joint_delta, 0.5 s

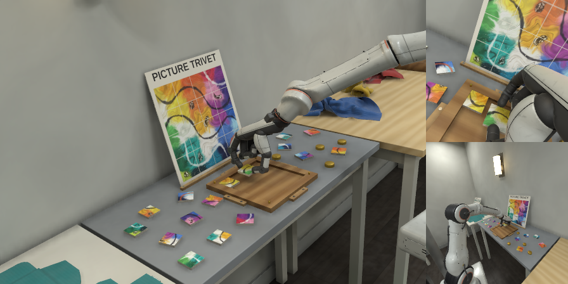R joints -36 12 105 -22 26 37, 585 396 861, -2 26 -97, 99 15 2, 24, tips 24 36 155, 24 98 157, 9 64 90, -14 60 80, -31 59 73. Torso joints 334. Base. Camera -401 1234 1528, 74 -54 -40, -61 -79 -8

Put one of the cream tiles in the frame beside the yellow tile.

R440532484420501617485t501516494i503484494m500500500r500501499l501500500
